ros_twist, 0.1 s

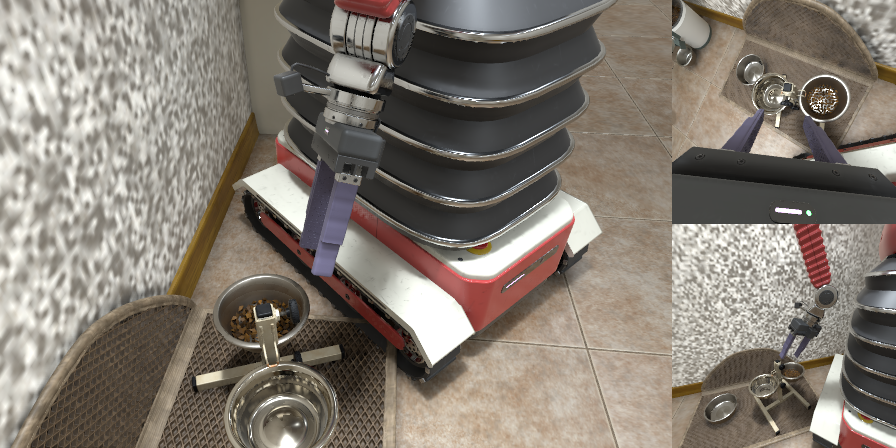R 198 -386 362, 14 -43 -89, -86 39 -33, 74. Camera 587 -665 819, -59 47 -65, 63 78 -1

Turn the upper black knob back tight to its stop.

finished: true
